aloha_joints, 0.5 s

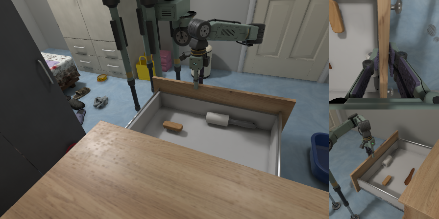R joints -5 91 69 130 -104 -104 -127, 403 -304 754, 0 -4 -100, 0 100 -4, 18. Torso joints 458. Camera 623 -1004 1223, -39 66 -64, 89 44 -10
[-0.085, 1.585, 1.197, 2.277, -1.809, -1.814, -2.224, 0.15, 0.458]

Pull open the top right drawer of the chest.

[-0.091, 1.583, 1.195, 2.283, -1.812, -1.817, -2.225, 0.00, 0.458]
